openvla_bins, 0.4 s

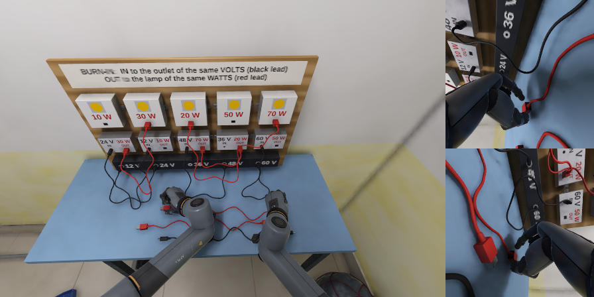R 225 220 765, 59 32 75, -23 -82 53, 15, tips 17 25 124, 25 68 125, 6 44 75, -13 40 67. L -215 222 763, -66 56 50, 29 81 -51, 15, tips 17 -25 124, 25 -68 125, 6 -44 74, -13 -40 66. Base. Camera 725, 0 -70 -72

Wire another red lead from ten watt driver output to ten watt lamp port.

128 132 133 128 128 128 39 128 129 128 128 128 128 128 128 128 128 128 128 129 132 133 128 128 128 39 128 128 128 128 128 128 128 128 128 128 128 128 128 128 128
